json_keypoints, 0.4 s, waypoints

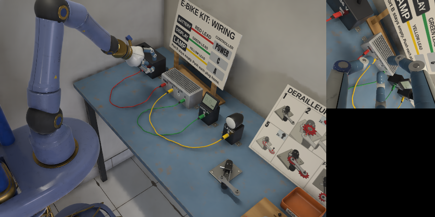R 591 143 1040, 76 -2 -65, 30 -88 38, 32, tips 0 -24 147, 20 12 146, -21 12 147. Base. Camera -111 -826 1882, 46 57 -68, 79 -62 1
{"arm": {"points": [500.0, 146.0, 1118.0, 583.0, 166.2, 1029.7, 598.6, 120.4, 1049.4], "thumb": [0.0, -24.4, 146.5], "index": [20.4, 11.9, 146.0], "middle": [-21.1, 12.4, 146.6]}, "base": [0.0, 0.0, 0.000]}

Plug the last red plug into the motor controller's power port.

{"arm": {"points": [498.7, 146.6, 1121.1, 581.3, 166.7, 1032.3, 597.2, 120.0, 1052.5], "thumb": [0.0, -24.0, 146.8], "index": [21.2, 12.3, 146.5], "middle": [-21.9, 12.5, 146.5]}}
